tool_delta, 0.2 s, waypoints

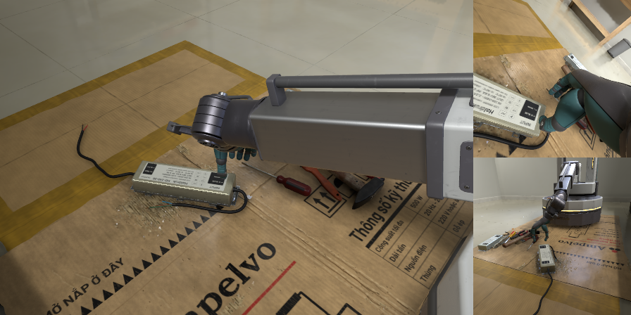R -17 568 591, -3 100 1, 35 0 94, 51, tips 15 14 122, 21 78 123, 4 81 123, -13 81 120, -28 85 106. Camera 655, 0 68 73, 100 0 0

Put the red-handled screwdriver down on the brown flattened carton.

R462515499499498509498t500501499i501498500m500498500r500498500l500497501
